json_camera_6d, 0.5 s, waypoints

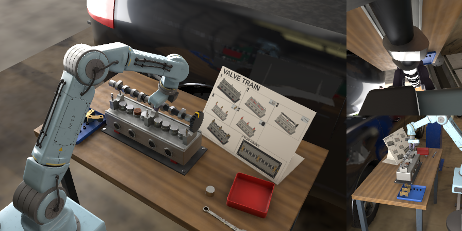R -46 -42 1311, -27 60 75, -58 52 -63, 21. Base. Camera 1030, 0 -77 -64
{"arm": {"position": [-0.046, -0.042, 1.311], "rotation": [0.770, 0.603, -0.208, -0.579, 0.522, -0.626], "gripper": 0.021}, "base": [0.000, 0.000, 0.000]}

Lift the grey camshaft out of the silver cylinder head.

{"arm": {"position": [-0.077, 0.039, 1.269], "rotation": [0.764, 0.612, -0.202, -0.582, 0.521, -0.624], "gripper": 0.000}, "base": [0.000, 0.000, 0.000]}
